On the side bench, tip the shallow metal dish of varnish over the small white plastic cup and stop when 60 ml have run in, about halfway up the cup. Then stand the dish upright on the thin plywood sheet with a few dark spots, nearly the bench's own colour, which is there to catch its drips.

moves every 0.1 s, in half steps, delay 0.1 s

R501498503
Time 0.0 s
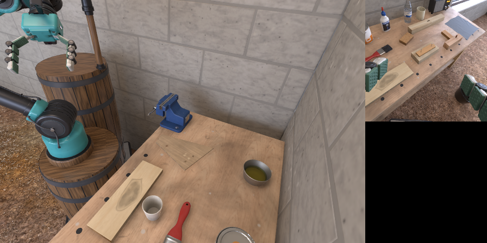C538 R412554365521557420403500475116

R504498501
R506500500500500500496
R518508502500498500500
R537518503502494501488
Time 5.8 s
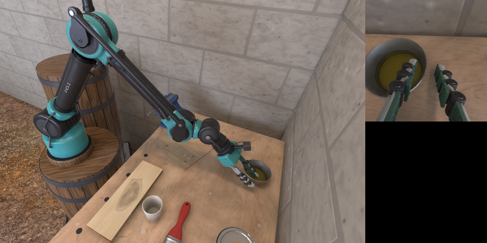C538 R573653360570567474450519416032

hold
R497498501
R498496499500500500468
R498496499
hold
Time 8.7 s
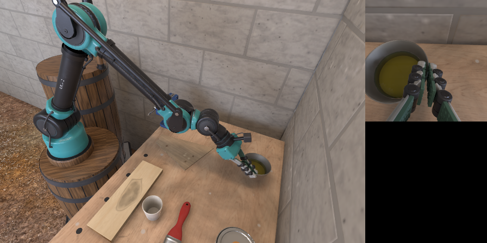C538 R569641358569567473449519416004

R413464476500510500500
R401466474500512500500
R397472473500514500500
R393480471499514502500
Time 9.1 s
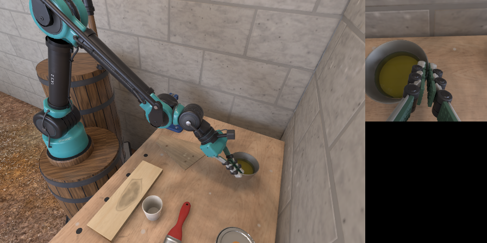C538 R552635353568567468443520420004

R393488471499514502500
R392494469499516502500
R391494471499516502500
R391494471499516502500
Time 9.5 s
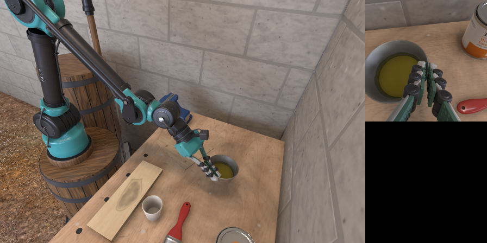C538 R530632347563567461435519426004

R393496471501514503500
R394496469500514504500
R394496469499514504500
R395494472499516502500
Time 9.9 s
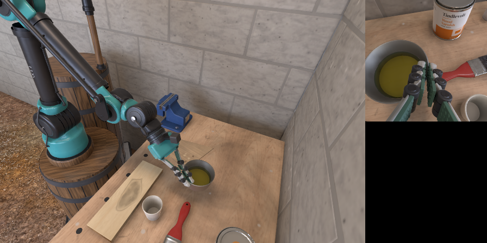C538 R507632340558568456428518433004

R395494472499516502500
R395496472499516502500
R396496470499514502500
R396494470499514502500
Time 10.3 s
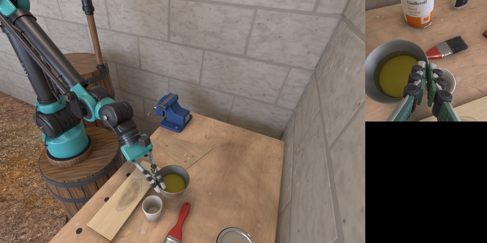C538 R485632334552569450421517441004

R398494471499516504500
R405494474498514506500
R419494477500512506500
R442492483500510511500
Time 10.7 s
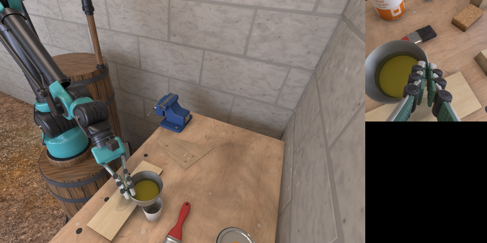C538 R463631328545570445415515449004

R468488488500508517500
R489484494501504522500
R501484496502502522500
R509484499502500522500
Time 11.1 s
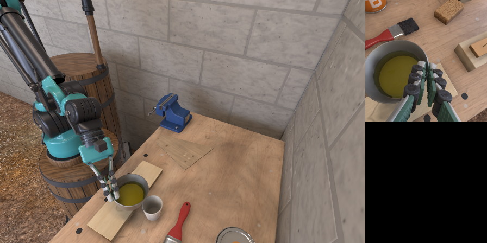C538 R455629325533576443411504454004

R511486500503500520500
R508488501502500518500
R504490500501500513500
R504494501
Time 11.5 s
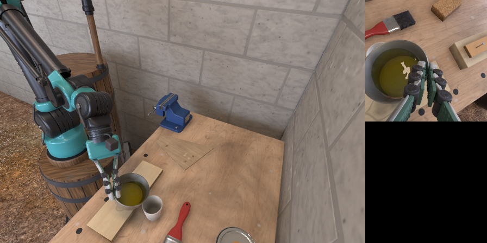C538 R457627325522580444412492454004

R502496501
R500496500500500500500
hold
R499498502
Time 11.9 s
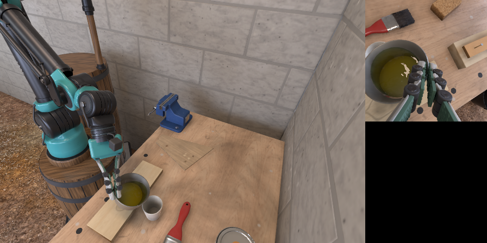C538 R457626325520581445412490454004

hold
hold
hold
hold
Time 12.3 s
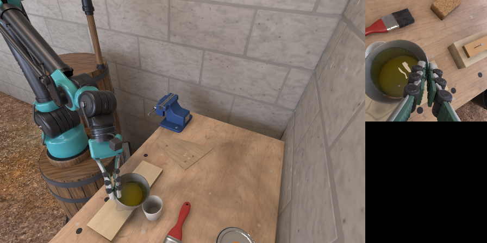C538 R457626325520581445412490454004

R502498501
hold
hold
hold
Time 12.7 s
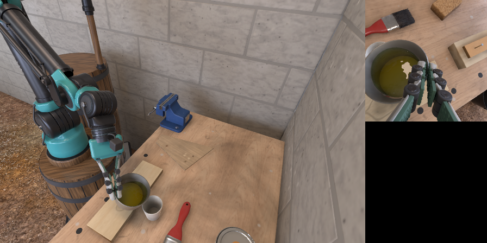C538 R457627325520581445412490454004

hold
hold
hold
hold
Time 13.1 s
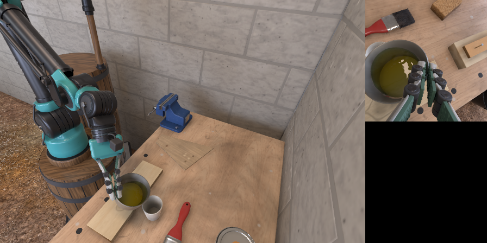C538 R457627325520581445412490454004

hold
hold
R499498502499500502500
R502498501500500506500
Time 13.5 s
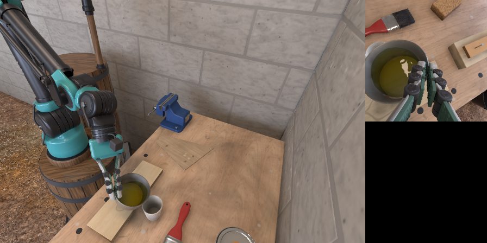C538 R457627325520581445412490454004

R504498501502500511500
R504500501501500513500
R504500500501500513500
R504500500502500511500
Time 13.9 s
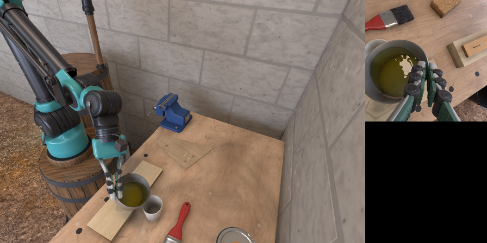C538 R458627325514583445413484454004

R504500500502500511500
R502498501501500509500
R504496501501500509500
R502496501502500507500
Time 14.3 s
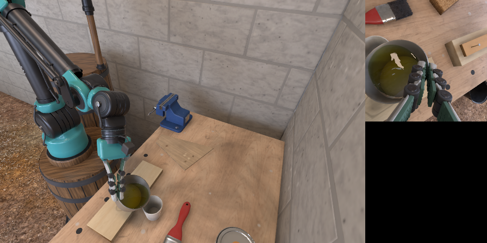C538 R459627325507584446415477453004

R502496501502500505500
R502496501500500504500
R504496501500500506500
R504496501500500506500
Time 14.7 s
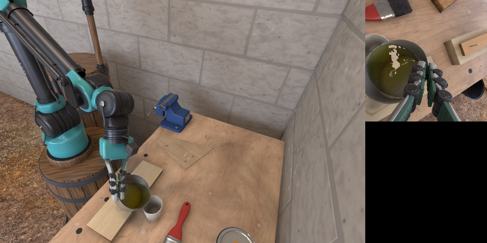C538 R460627325502585447416473453004

R502494501502500505500
R502494501502500505500
R502496501500500506500
R502496501500500506500
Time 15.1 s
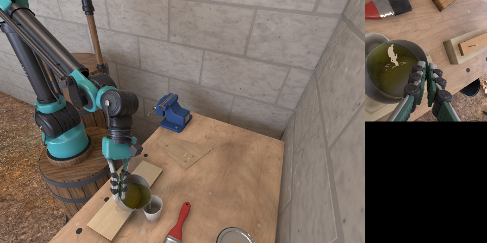C538 R460627325499585448417470453004

R502496501502500507500
R504496501502500507500
R504496501500500506500
R504494500500500506500
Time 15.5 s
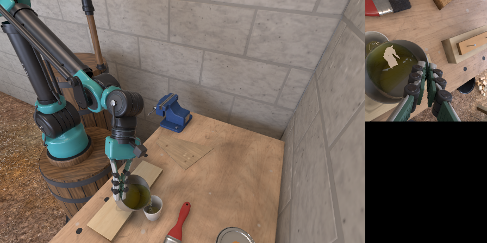C538 R461626325494585448419465453004

R503494499502500507500
R502494501502500507500
R504496501500500506500
R504496501500500506500
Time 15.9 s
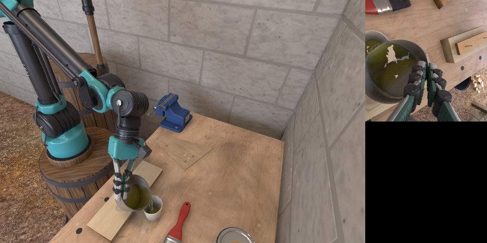C538 R462626324490585448421461452004

R504496501502500507500
R504494501502500507500
R504494500502500507500
R504494500502500507500
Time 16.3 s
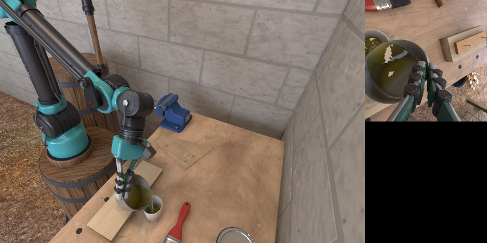C538 R463626324485585449423457452004

R504496500501500509500
R504496501501500509500
R504496501501500509500
R504494500500500506500
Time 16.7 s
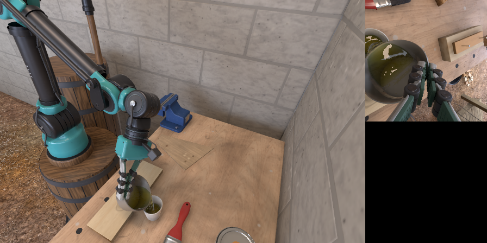C538 R464625324480584450426453452004

R504494500500500506500
R502496501500500504500
hold
hold
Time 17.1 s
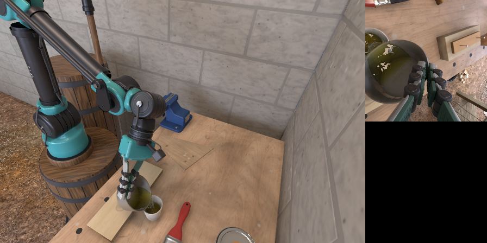C538 R465625324476583450428450452004

hold
hold
hold
hold
